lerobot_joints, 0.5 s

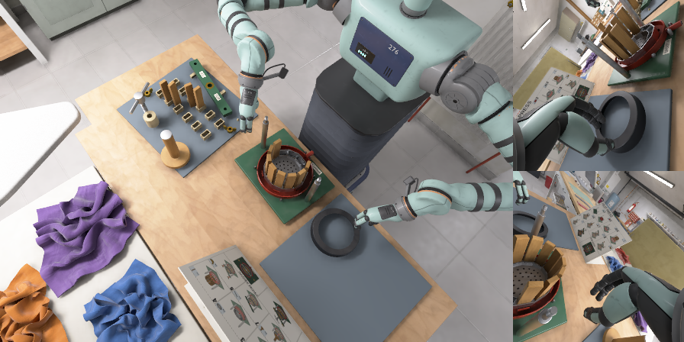R joints 73 55 -50 113 91 -86 63, 498 -88 209, 1 3 -100, 83 56 3, 20, tips 12 23 105, 20 56 106, 6 56 105. L joints -2 82 -5 130 72 -51 27, 401 325 92, 18 5 -98, -84 53 -12, 26, tips 12 -20 105, 20 -59 105, 5 -58 105. Torso joints 276. Base. Camera 800 266 952, -28 -28 -92, -77 64 4
{"right_j1.pos": 72.7, "right_j2.pos": 54.7, "right_j3.pos": -50.1, "right_j4.pos": 112.9, "right_j5.pos": 91.1, "right_j6.pos": -86.0, "right_j7.pos": 63.1, "right_grip.pos": 25, "right_thumb_x.pos": 12.4, "right_thumb_y.pos": 23.2, "right_thumb_z.pos": 104.6, "right_index_x.pos": 20.2, "right_index_y.pos": 55.9, "right_index_z.pos": 105.8, "right_middle_x.pos": 5.8, "right_middle_y.pos": 55.8, "right_middle_z.pos": 105.0, "left_j1.pos": -1.9, "left_j2.pos": 81.8, "left_j3.pos": -5.3, "left_j4.pos": 130.2, "left_j5.pos": 72.0, "left_j6.pos": -51.1, "left_j7.pos": 26.8, "left_grip.pos": 33, "left_thumb_x.pos": 12.5, "left_thumb_y.pos": -19.6, "left_thumb_z.pos": 104.8, "left_index_x.pos": 20.0, "left_index_y.pos": -58.9, "left_index_z.pos": 105.4, "left_middle_x.pos": 5.4, "left_middle_y.pos": -58.3, "left_middle_z.pos": 105.4, "t1.pos": 275.6, "forward.pos": 0.0, "left.pos": 0.0, "turn_left.pos": 0.0}

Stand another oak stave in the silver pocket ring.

{"right_j1.pos": 75.9, "right_j2.pos": 62.7, "right_j3.pos": -56.8, "right_j4.pos": 117.6, "right_j5.pos": 87.9, "right_j6.pos": -100.6, "right_j7.pos": 102.7, "right_grip.pos": 26, "right_thumb_x.pos": 12.5, "right_thumb_y.pos": 23.1, "right_thumb_z.pos": 104.6, "right_index_x.pos": 20.2, "right_index_y.pos": 56.0, "right_index_z.pos": 105.8, "right_middle_x.pos": 5.8, "right_middle_y.pos": 56.2, "right_middle_z.pos": 105.0, "left_j1.pos": -1.8, "left_j2.pos": 81.8, "left_j3.pos": -5.3, "left_j4.pos": 130.2, "left_j5.pos": 72.0, "left_j6.pos": -51.2, "left_j7.pos": 26.9, "left_grip.pos": 33, "left_thumb_x.pos": 12.6, "left_thumb_y.pos": -19.6, "left_thumb_z.pos": 104.9, "left_index_x.pos": 19.9, "left_index_y.pos": -58.8, "left_index_z.pos": 105.5, "left_middle_x.pos": 5.4, "left_middle_y.pos": -58.3, "left_middle_z.pos": 105.4, "t1.pos": 275.6, "forward.pos": 0.0, "left.pos": 0.2, "turn_left.pos": 0.0}
